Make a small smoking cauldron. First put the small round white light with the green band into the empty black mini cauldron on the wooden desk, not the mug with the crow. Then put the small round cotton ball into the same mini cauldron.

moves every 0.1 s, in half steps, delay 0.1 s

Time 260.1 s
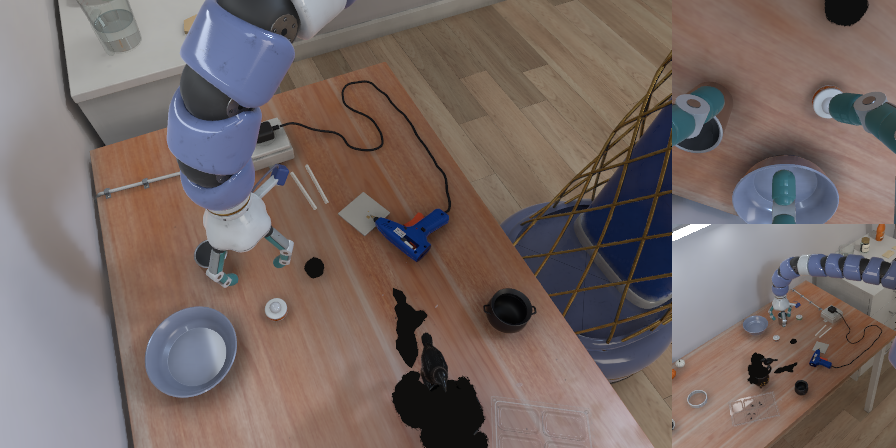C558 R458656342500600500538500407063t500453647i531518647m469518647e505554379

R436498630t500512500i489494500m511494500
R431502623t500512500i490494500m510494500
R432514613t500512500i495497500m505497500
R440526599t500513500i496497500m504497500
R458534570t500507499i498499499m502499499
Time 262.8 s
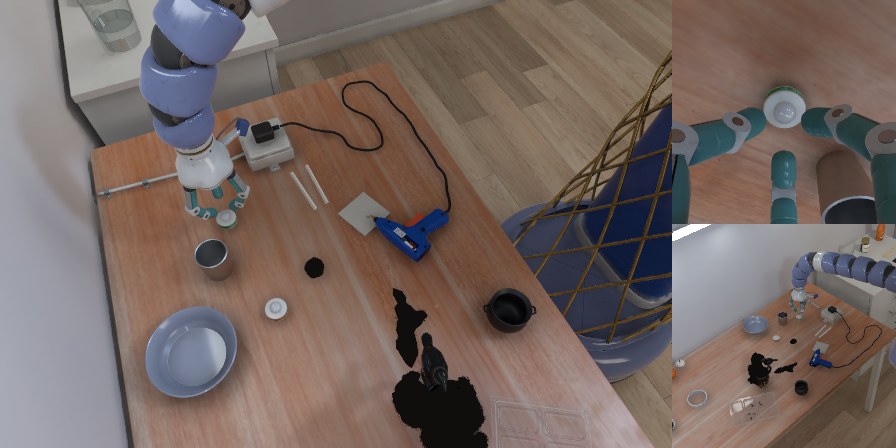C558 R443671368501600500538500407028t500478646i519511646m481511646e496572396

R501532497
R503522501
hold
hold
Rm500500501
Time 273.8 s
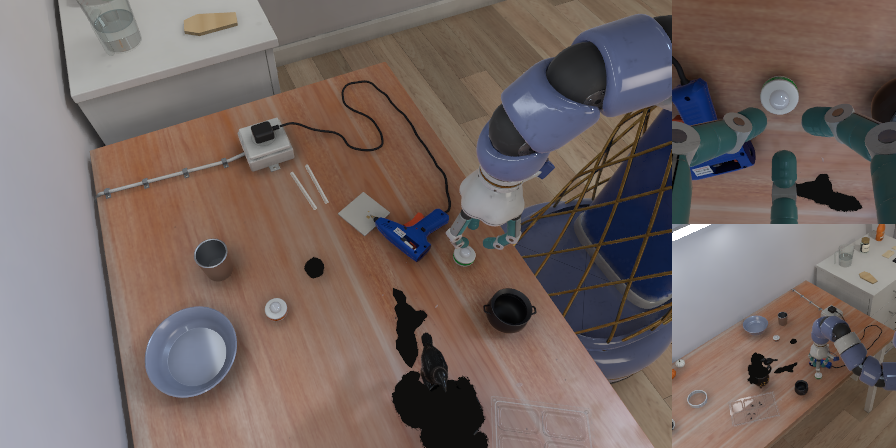C558 R550662347499600498494498400028t500478647i519511646m481511646e615598358

hold
hold
R500498500
hold
hold
hold
R500500500
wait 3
R503504501
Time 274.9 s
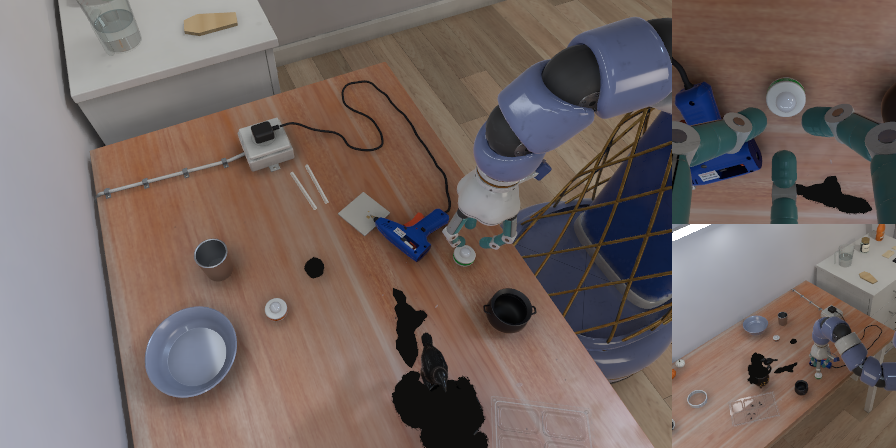C558 R549663347499600499494498400028t500478647i519511646m481511646e615598359

R503508501
R503518501
R502528499
R503540498e499514505
R503548498
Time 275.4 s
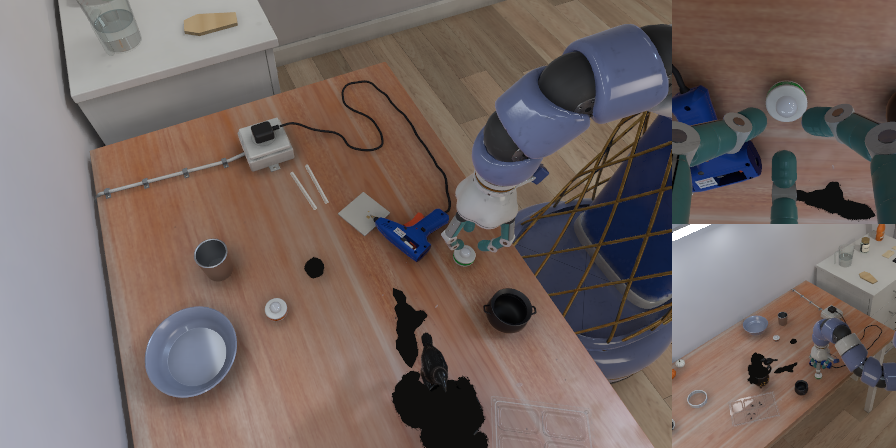C558 R549667347499600499494499400028t500478647i519511646m481511646e615600359

R504548500
R503542501500500500500e498530513
R500530500e497526511
R500520500
hold
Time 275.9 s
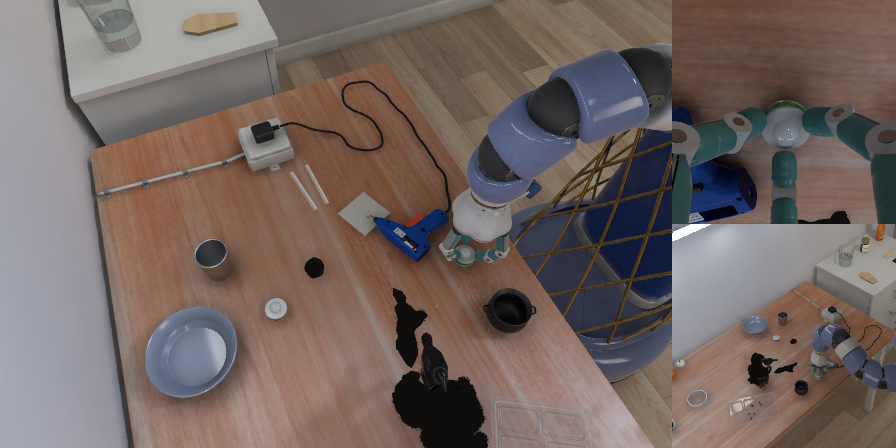C558 R549675347499600499494499400028t500478647i519511646m481511646e614605361

hold
Rm499500501
Ri499500500
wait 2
Rt500505500i496498500m503498501
hold
Ri495498500
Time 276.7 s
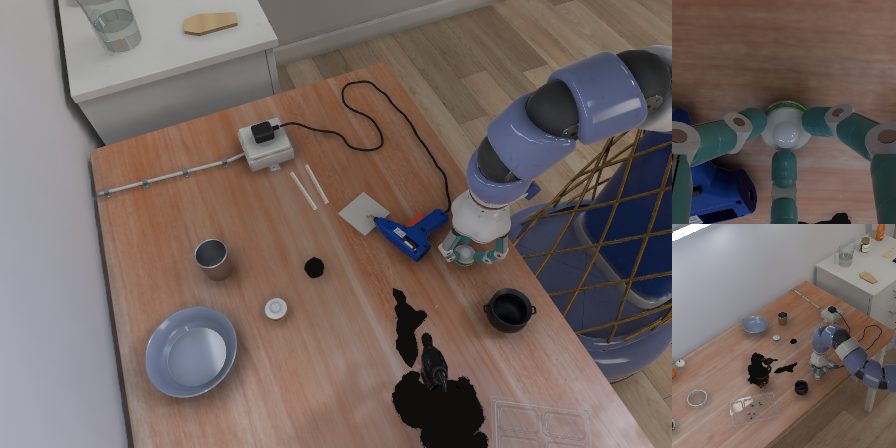C558 R549675347499600499494499400026t500480647i519511647m482510646e615605362

Rt500504498i495497498m504497498
Rt500509497i488494495m511494495
Rt500512494i484491491m517491491
Rt500511495
Rt500510495i484492492m516491492
Ri485492492
Rm515492493
hold
Rt500509496i485492493
R502498499
R503484498500502500500
R504460495i486492493
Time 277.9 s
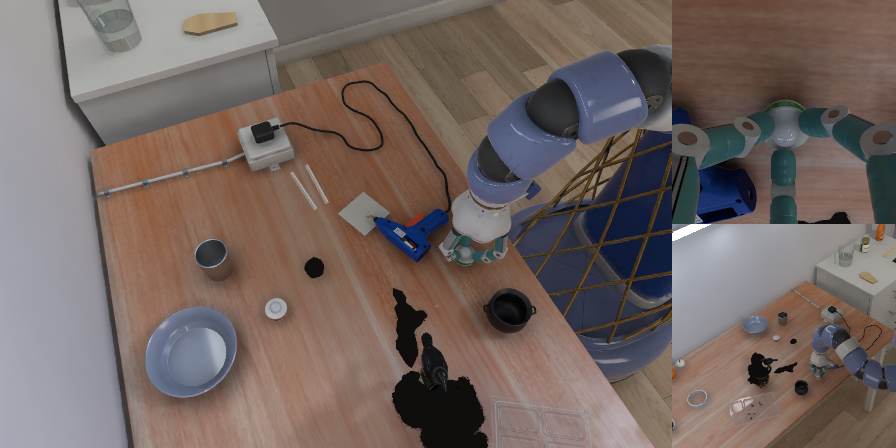C558 R550675347499600499494499400021t500484646i517509647m482509647e615605361

R505430490
R511410475t500508496i487493493m513493493
R523404456502500499500i487494494m513493494
R533422431i488494494m512494494e514446454
R544452406503500498500
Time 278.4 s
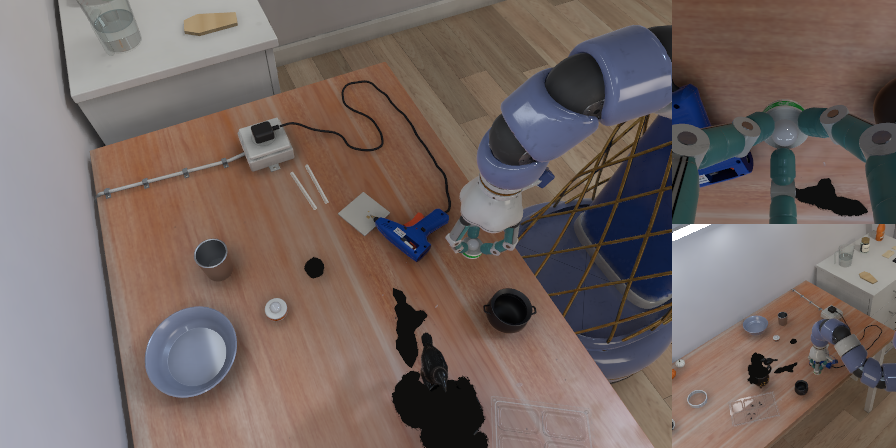C558 R551661343499600498493498400021t500484646i517509647m482509647e616597356

R550482393
R552502392
R543506409e509502476
R533508431e505510485
R521504457e499512491
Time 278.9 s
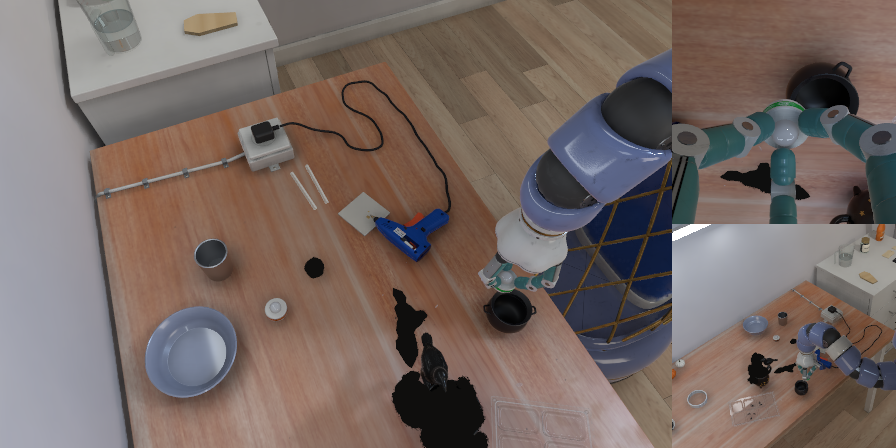C558 R560658323500600501493501400021t500484646i517509647m482509647e619594349

R512502477e498508497
hold
hold
R503500501
hold
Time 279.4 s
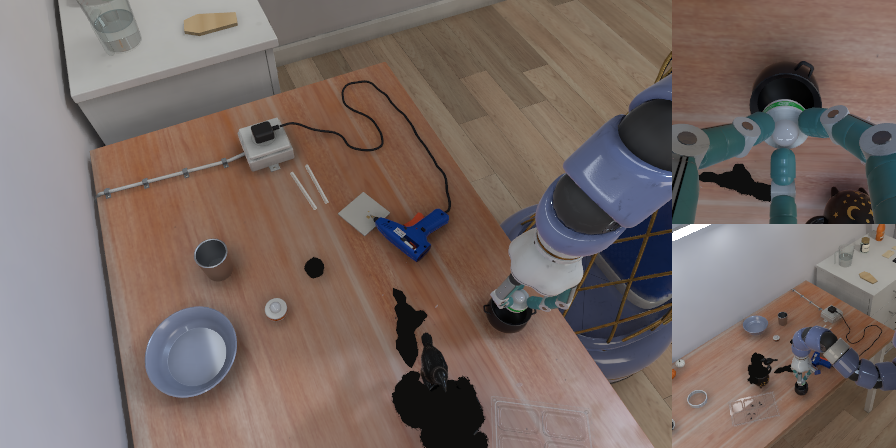C558 R562658319500600500493500400021t500484646i517509647m482509647e619595349

hold
hold
R503502501502498499500
R503508501
R503518501
R501528502
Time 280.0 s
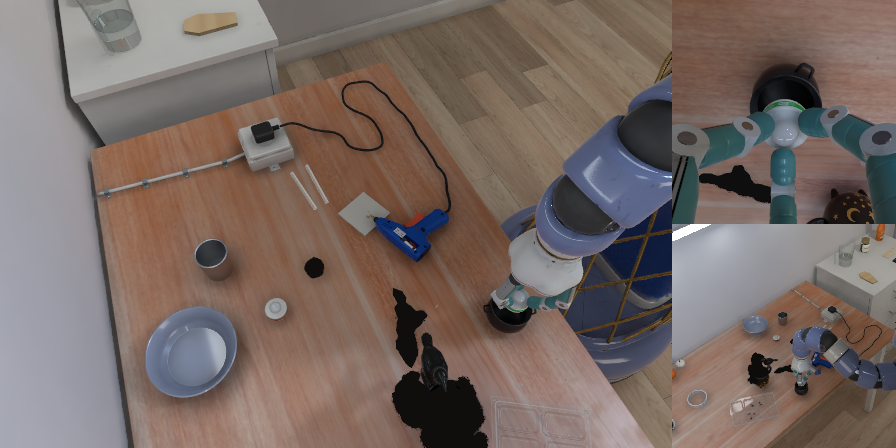C558 R562659319500600501493501400021t500484646i517509647m482509647e619595349

R501534502
R503536501
R502530499
R500522500
hold
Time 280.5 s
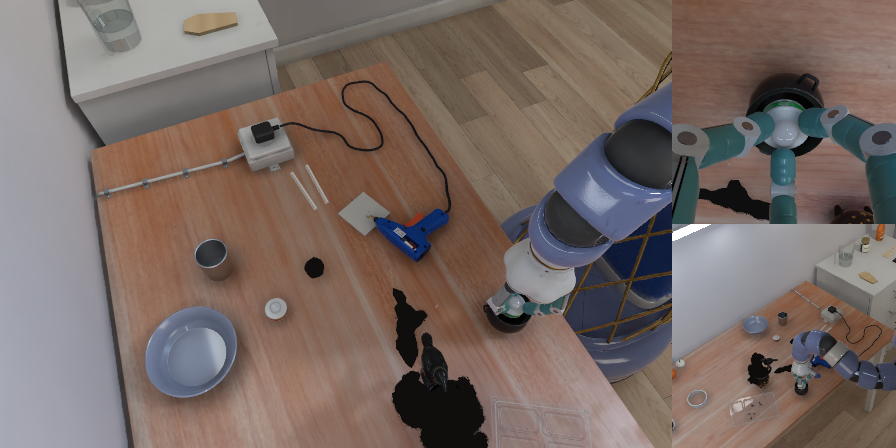C558 R562666319500600501494501400021t500484646i517509647m482509647e618599351

hold
hold
R503500501
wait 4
R503500501
hold
hold
Rt500506497i489494495m511494495
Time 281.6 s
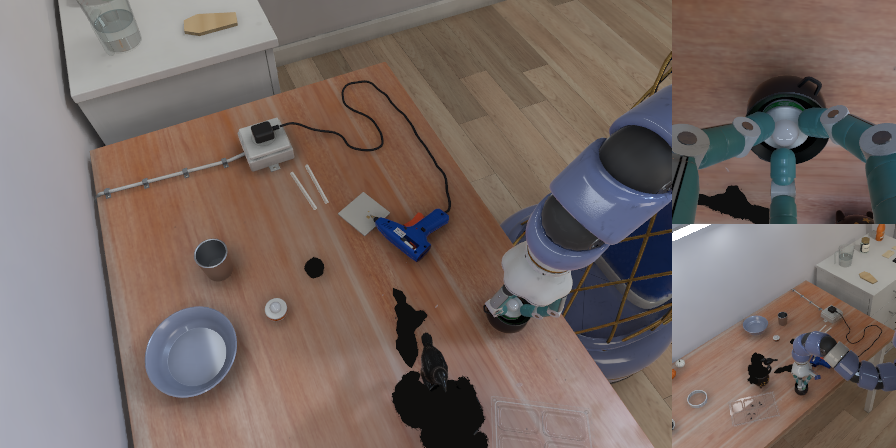C558 R562667319500600501494501400021t500484646i517509647m482509647e619599351

Rt500501499i494497497m506497497
Rt500495500i500501499m500501499
Rt500493501i503502500m498502500
Rt500493501i503503500m497503500
Rt500497500
R503494501t500499500m499501500
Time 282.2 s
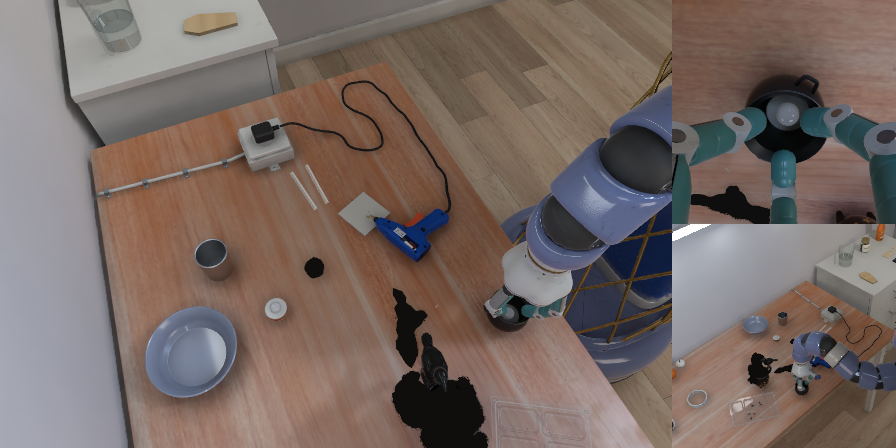C558 R562667319500600501494501400029t500477646i519511646m480511646e619599351

R503484501
R503468501498500501500
R502448499
R500442500
R502448499
